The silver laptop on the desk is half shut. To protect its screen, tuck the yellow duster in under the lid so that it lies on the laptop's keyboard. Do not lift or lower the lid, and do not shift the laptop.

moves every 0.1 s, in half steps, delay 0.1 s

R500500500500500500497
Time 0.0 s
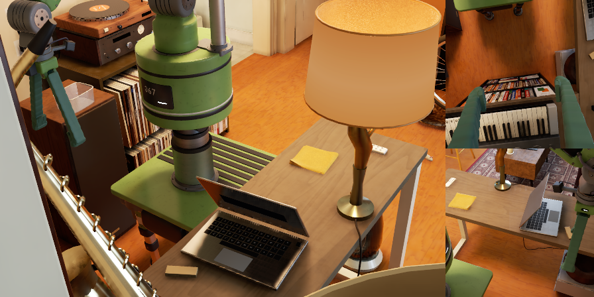C533 R377687561500600500580500440140e416559637

R517506508501500499500
R545516519504502496492
R571524529507502495500
R587530536508502494490
R594532539510502492500
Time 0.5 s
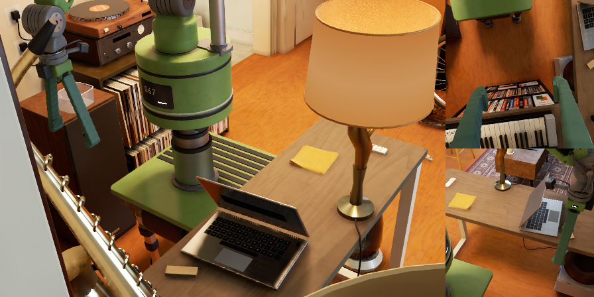C533 R391692567503600504579500439128e421556637

R597532539511502491496
R597534539511502491500
R595534538511502491496
R594532539511502491500
R595532541509504490497
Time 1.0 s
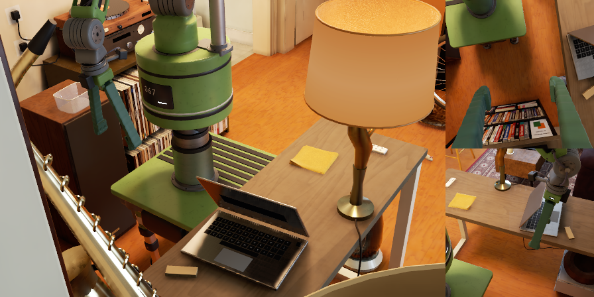C533 R415700577509599513578501438120e428555636

R597534539509504490500
R595532538509502490496
R595532538509502490500
R595532541509502490500
R595532541509502490500
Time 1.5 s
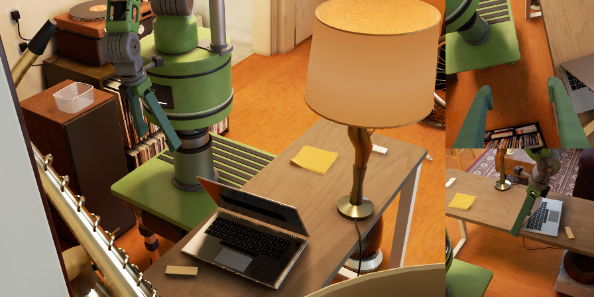C533 R445711589518596522577501436113e438557632

R595532538509504490496
R595534538509504490500
R595534538509502490500
R597532539508502488500
R597532539508504488500
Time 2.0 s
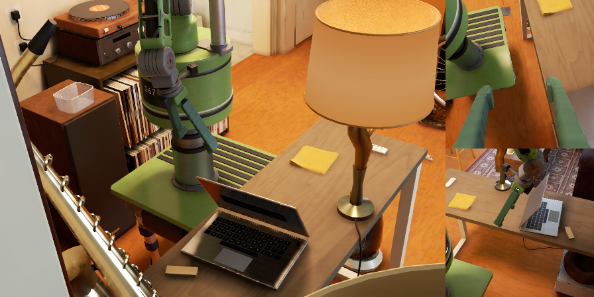C533 R472720600525592530575501434109e449562626

R595532538509504490500
R595532538509504490500
R595532538508504488500
R595532538508504488500
R597532537508504488500
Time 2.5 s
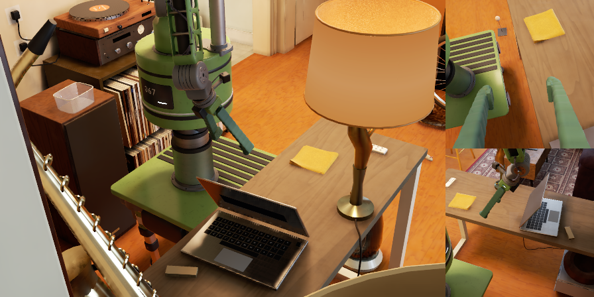C533 R499729611533586538573501432109e463570620

R597534537508502488500
R597532537508504488500
R597532537508504488500
R597532537507504490500
R597532537507504490500
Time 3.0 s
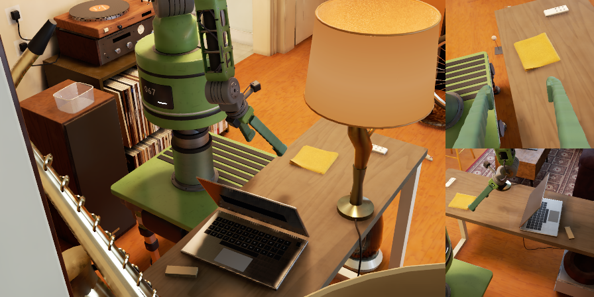C533 R526739622541580544572502431109e480581616

R597532537506504487500
R597532537506504487500
R595532535508504488500
R595532535508504488500
R581526530507504490500
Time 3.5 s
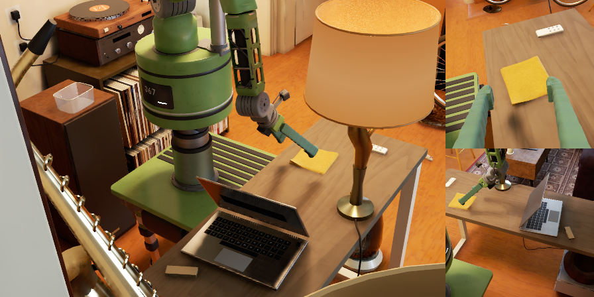C533 R553748633548573549571501429109e498595617

R559520521505504491500
R535512513
R514504502
hold
hold
